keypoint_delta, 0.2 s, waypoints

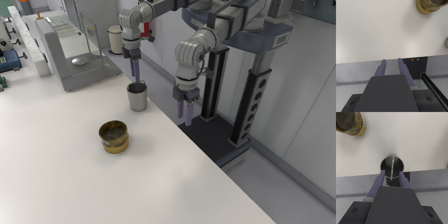R -136 510 810, 0 100 0, -42 0 91, 40. L 58 510 549, 0 100 0, -57 0 82, 34. Camera 680, 0 66 75, 100 -1 0

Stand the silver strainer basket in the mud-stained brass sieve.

R500514500 L500514500
